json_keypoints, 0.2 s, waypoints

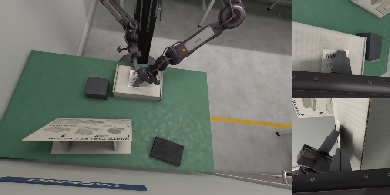R 358 -19 99, 93 26 -25, -26 0 -97, 0. L 455 -17 93, 34 -61 -71, -1 -76 65, 0. Base. Camera 865 -12 931, -37 8 -93, -7 99 11
{"right": {"points": [246.1, -49.6, 129.0, 360.8, -18.8, 109.1, 355.7, -18.8, 89.6]}, "left": {"points": [414.5, 56.7, 178.8, 455.4, -24.3, 99.6, 455.5, -9.0, 86.6]}, "base": [0.0, 0.0, 0.000]}

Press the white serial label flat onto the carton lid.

{"right": {"points": [246.2, -49.3, 129.1, 362.4, -18.3, 114.9, 354.1, -18.4, 83.8]}, "left": {"points": [414.4, 57.6, 175.8, 455.2, -22.9, 96.1, 455.3, -7.6, 83.2]}, "base": [-0.1, 0.0, 0.000]}
